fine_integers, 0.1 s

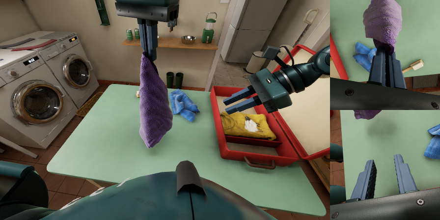R 404 -140 248, 0 71 -71, 100 0 1, 28. L 398 91 387, 0 1 -100, 34 94 1, 3. Base. Head 9 46. Camera 109 12 507, 69 10 -72, 15 -99 0
40404,-13988,24824,-17580,-17620,-7379,2797,39843,9110,38720,5374,30930,217,263,0,0,0,1493,7999

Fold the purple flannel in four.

40432,-13982,24845,-17580,-17621,-7381,2797,39841,8997,38712,6583,30690,215,17,2,2,0,1491,8000
